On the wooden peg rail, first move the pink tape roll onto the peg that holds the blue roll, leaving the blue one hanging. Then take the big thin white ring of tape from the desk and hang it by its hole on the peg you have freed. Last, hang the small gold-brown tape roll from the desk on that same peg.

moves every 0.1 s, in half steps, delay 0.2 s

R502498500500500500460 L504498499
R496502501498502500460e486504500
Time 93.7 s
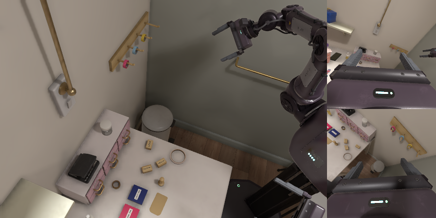C555 R571672458433573510469460586110e620596381 L582668302418507557551463578110e673726248

R487508504498504500460e464510504
R467520508496508501500e453512508
R443532512492512503461e454514514
R426540515491516504500e438524517 L500500502
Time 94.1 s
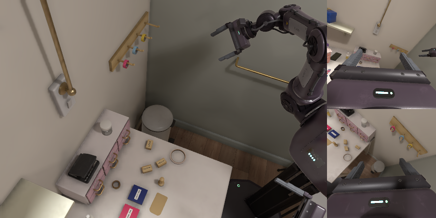C555 R568673459433573511471461587096e616597381 L582668301418507557551463578110e673726248

R418546519489518504500e426532515
R414548519489520504500e436530517
R412548518487520504500
R414548517487520504500
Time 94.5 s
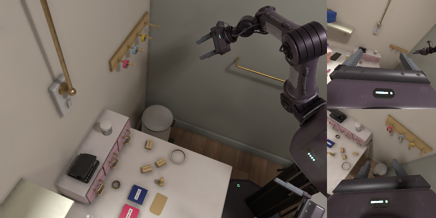C555 R548685463433573514485469594064e600603387 L582668302418507557551462578110e673726248

R414548517489522504500
R412546518489522504500
R412546518489520504500
R412546518489520504500e462534529
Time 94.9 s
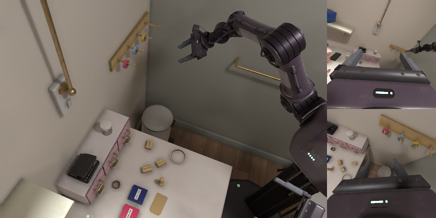C555 R531694467433573516499477597064e593608391 L582668302418507557551463578110e674726248

R412546518489520504500e465536531
R412546518489522504500e465540531
R414546517489522504500
R414546517489520504500
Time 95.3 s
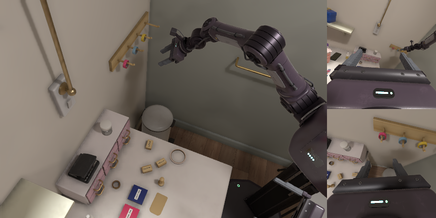C555 R511706471435573519514486598064e584616397 L582668302418507557551462578110e674726248

R414546517489520504500
R422542518491518504500
R436536517494514503500
R448530515496508503500
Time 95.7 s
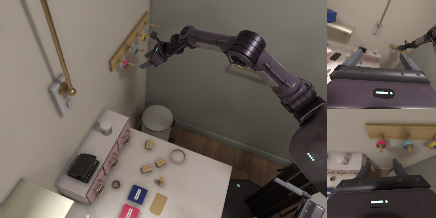C555 R491717475436573522529496596064e576627406 L582668302418507557551462578110e674726248

R455528512498506502500
R460528513498504502500
R462528513
R468524514500502500500
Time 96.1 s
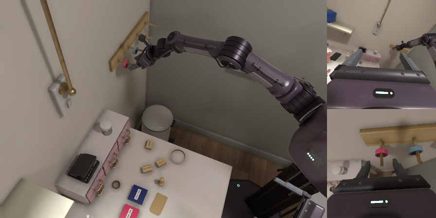C555 R479724478436573524535499594064e572638412 L582668302418507557551463578110e674726248

R476516512500502500500
R487508506
hold
hold
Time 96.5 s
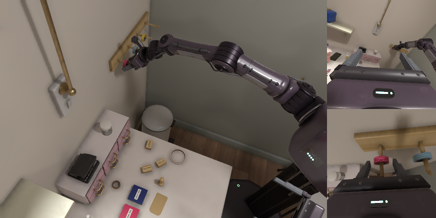C555 R472730482437573525536500593064e570648418 L582668302418507557551462578110e674726248

hold
hold
hold
hold
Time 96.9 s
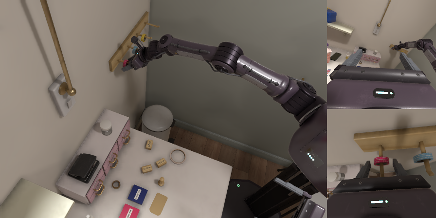C555 R472730482437573525536500593064e570650419 L582668302418507557551462578110e674726248

R506496497
R508496497
hold
hold
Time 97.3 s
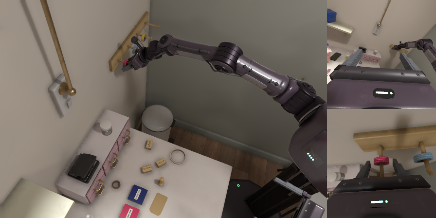C555 R472730482437573525536500593064e570649419 L582668302418507557551462578110e674726248

hold
R500498500500500500497
R496498501
hold
hold
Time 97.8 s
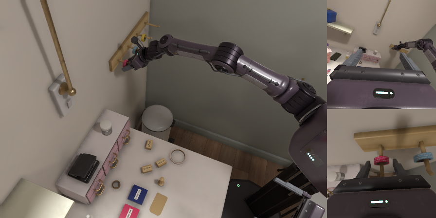C555 R471730482437573525536500593064e570650419 L582668302418507557551462578110e674726248

R504496497500500502497
hold
R504496499500500500497
hold
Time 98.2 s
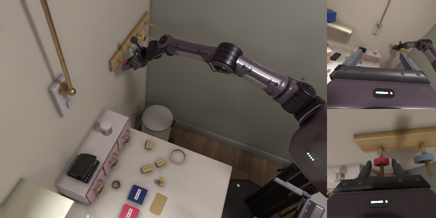C555 R471730482436573525536500593058e570650419 L582668302418507557551462578110e674726248

R504498499500500500497
hold
R504496497500500500497
hold
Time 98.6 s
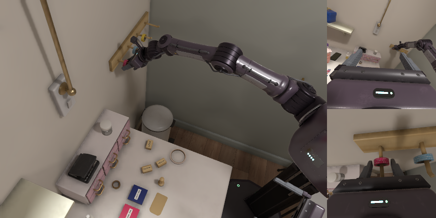C555 R471730482437573525536500593052e570650419 L582668302418507557551462578110e674726248

R504496497500500500497
R504496499
R504496499500500502497
hold
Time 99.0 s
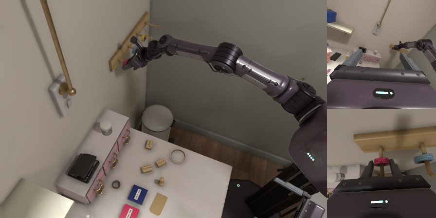C555 R471730482437573525536500593046e570650419 L582668302418507557551462578110e674726248

R504498499500500500497
hold
hold
R506496497
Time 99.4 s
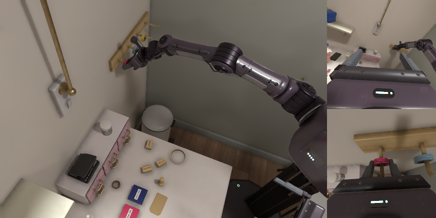C555 R471730482436573525536500593042e570650419 L582668302418507557551462578110e674726248

R511490494
R519482493
R532480488
R544484482
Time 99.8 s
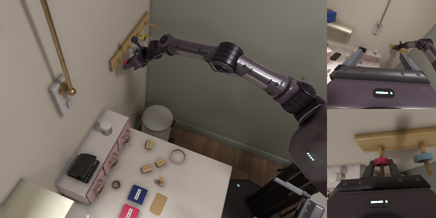C555 R472729481436573525536500593042e570647418 L582668302418507557551462578110e674726248

R557490478
R566496480
R566498494
R562498516
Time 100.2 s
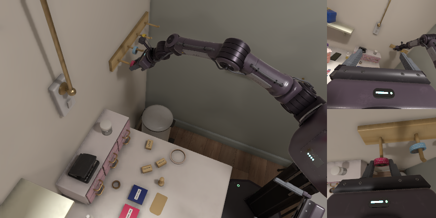C555 R482727477436573525536500593042e571640412 L582668302418507557551462578110e674726248

R550498552
R535500585
R527500595
R523498585
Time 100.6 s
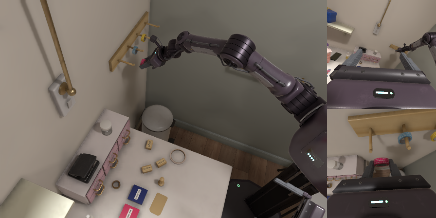C555 R494727487436573525536500593042e574637416 L582668302418507557551462578110e673726248

R518496558
R514494532
R506494511
hold
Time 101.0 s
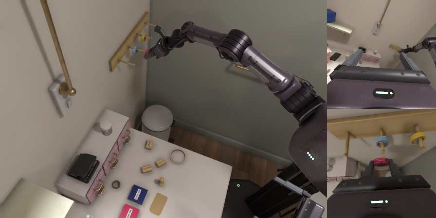C555 R498727501437573525536500593042e576641425 L582668302418507557551463578110e674726248

hold
hold
L504498501
hold
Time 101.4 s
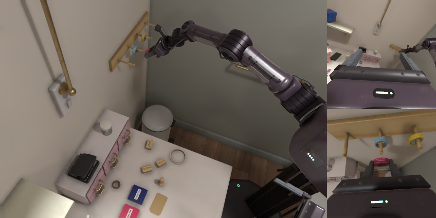C555 R498727501436573525536500593042e576642426 L582668301418507557551462578110e674726248

R504494499
hold
hold
hold
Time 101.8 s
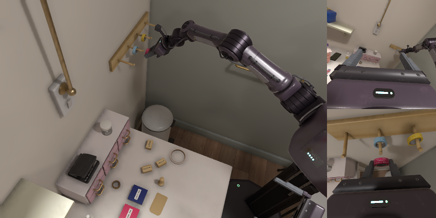C555 R498727502436573525536500593042e576642426 L582668302418507557551462578110e674726248

R494498503
R485498507
R473498511
R464500513
R466504512
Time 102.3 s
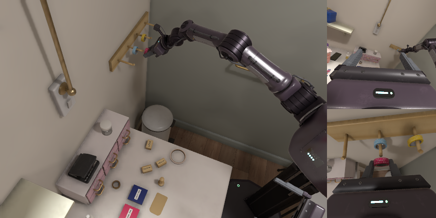C555 R496727503436573525536500593042e576643428 L582668302418507557551462578110e674726248

R475506510
R487508506
R496510501
R502506498
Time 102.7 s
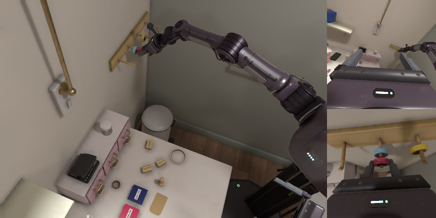C555 R488728506437573525536500593042e577651433 L582668302418507557551462578110e674726248

hold
hold
hold
hold
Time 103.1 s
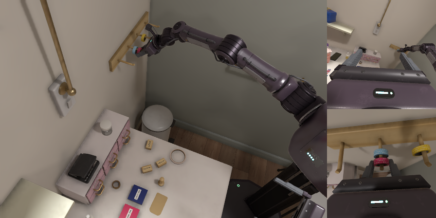C555 R487730506436573525536500593042e577653434 L582668302418507557551462578110e674726248

R504496499500500500520
hold
hold
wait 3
R509498496
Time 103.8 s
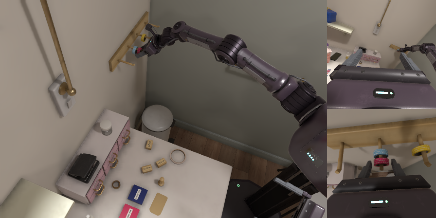C555 R487730506437573525536500593062e577653434 L582668302418507557551462578110e674726248

R521496492
R540496483
R560492473e497450470
R573494465500498500540
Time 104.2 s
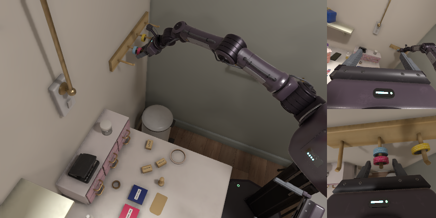C555 R489730505436573525536500593062e576649431 L582668302418507557551463578110e674726248

R575498452500496498540
R568506435499494496540
R554516417499490494540
R546522406499488494534e493472446
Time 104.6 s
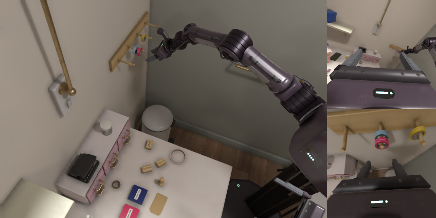C555 R502730498436573524535500594062e576639424 L582668302418507557551462578110e674726248

R548524402499486494500e495476448
R548522402499486492500e497480446
R548520402499486492500e498482445
R548520402499486494500
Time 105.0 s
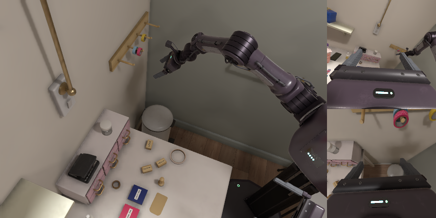C555 R514735476438576517526499597106e574631408 L582668302418507557551462578110e674726248

R548522402499486494500
R546522403499486492500
R546522405499488492500e505488450
R548522404499488494500e508488454
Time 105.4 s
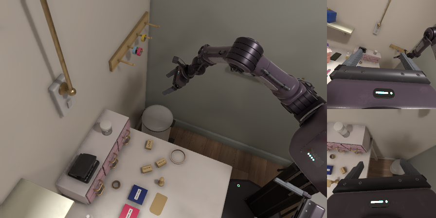C555 R523739457440579512517498599106e574629399 L582668302418507557551462578110e674726248

R548520404497486494500
R548520404497486492500
R548520404499486492500
R548522404499486494500e513494445
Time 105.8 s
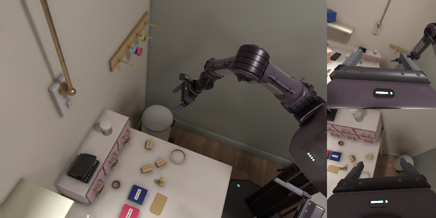C555 R533744435443582505507499600106e576626388 L582668302418507557551462578110e674726248

R548522404499488494500e517494448
R547520408499488494500
R542516417499488494500
R533514435499490494500
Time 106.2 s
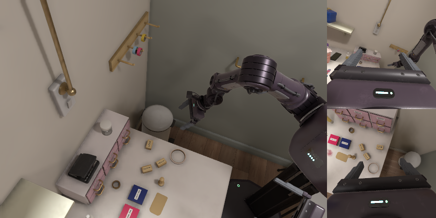C555 R542749414447585499497499600106e578625376 L582668302418507557551462578110e674726248

R523510455499494496500
R514504477e509508470
Re504506479
R502500500
